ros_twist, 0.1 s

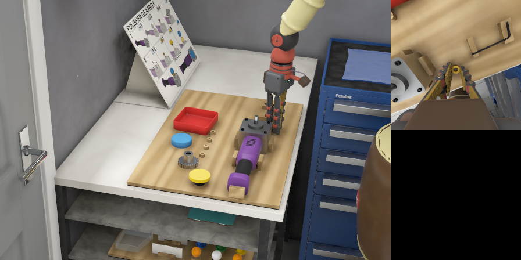R 452 -192 35, 0 0 -100, -44 -90 0, 22. Base. Camera 385 1549 943, 15 -87 -48, -98 -19 2

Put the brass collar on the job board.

twist: {linear: {x: 0.000, y: 0.000, z: 0.000}, angular: {x: 0.00, y: 0.00, z: 0.00}}
gripper: {position: 0.032}
cmd_vel: {linear: {x: 0.000, y: 0.000}, angular: {z: 0.00}}
